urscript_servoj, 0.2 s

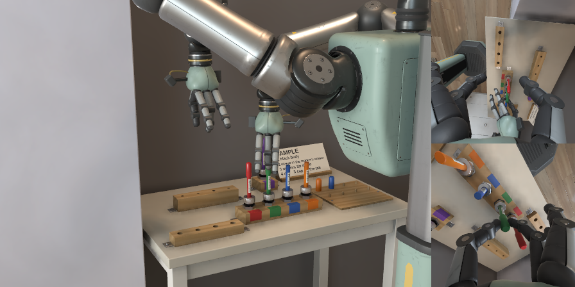R joints 106 -3 -110 85 -68 23 33, 479 87 154, -9 5 -100, -82 57 10, 8, tips 0 -11 142, 23 77 145, 0 15 146, -23 85 142. L joints 143 49 -131 117 -80 32 -32, 448 300 299, -5 1 -100, 100 0 -5, 59, tips 0 39 144, 23 -103 129, 0 -38 147, -23 -102 129. Torso joints 698. Base. Camera -890 857 647, 88 -39 -27, -41 -91 -2
servoj([1.8520, -0.0462, -1.9153, 1.4811, -1.1899, 0.3979, 0.5800]) # right
rq_move(238) # right
set_thumb([0.000, -0.011, 0.142]) # right
set_index([0.023, 0.077, 0.145]) # right
set_middle([0.000, 0.015, 0.146]) # right
set_ring([-0.023, 0.085, 0.142]) # right
servoj([2.4920, 0.8467, -2.2844, 2.0382, -1.3885, 0.5518, -0.5504]) # left
rq_move(136) # left
set_thumb([0.000, 0.039, 0.144]) # left
set_index([0.023, -0.103, 0.129]) # left
set_middle([0.000, -0.038, 0.147]) # left
set_ring([-0.023, -0.102, 0.129]) # left
set_torso([0.698])
set_base([0.000, 0.000, 0.0000])

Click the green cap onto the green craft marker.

servoj([1.8614, -0.0444, -1.9072, 1.4873, -1.2038, 0.4097, 0.5824]) # right
rq_move(255) # right
set_thumb([0.000, 0.016, 0.127]) # right
set_middle([0.000, -0.032, 0.113]) # right
servoj([2.4968, 0.8474, -2.2824, 2.0411, -1.3916, 0.5549, -0.5491]) # left
rq_move(134) # left
set_thumb([0.000, 0.039, 0.145]) # left
set_ring([-0.023, -0.102, 0.130]) # left
